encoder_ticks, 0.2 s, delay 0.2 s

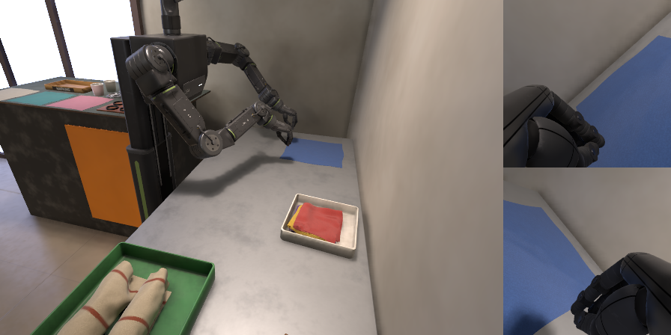R joints 30 -1 -64 92 -11 -71 49, 481 145 892, 23 8 -97, 91 33 25, 0, tips 13 39 102, 19 46 106, 4 41 104, -11 42 102, -23 44 91. L joints 67 79 -105 116 2 -38 92, 479 351 892, 24 1 -97, -97 -3 -24, 0, tips 13 -40 100, 20 -45 106, 4 -38 104, -10 -42 102, -23 -44 92. Torso joints 780. Base. Camera 611 -1012 1383, -21 85 -48, 97 25 3
2395,2032,1324,3098,1926,1239,2611,0,13,39,102,19,46,106,4,41,104,-11,42,102,-23,44,91,2810,2950,855,3366,2071,1619,3097,0,13,-40,100,20,-45,106,4,-38,104,-10,-42,102,-23,-44,92,780,0,0,2048

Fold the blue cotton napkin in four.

2418,2020,1298,3042,1933,1270,2640,0,12,39,102,19,43,105,4,41,105,-11,42,102,-23,44,91,2797,2935,855,3320,2053,1651,3115,0,11,-38,101,19,-44,106,3,-40,104,-10,-42,102,-23,-44,91,780,0,0,2048
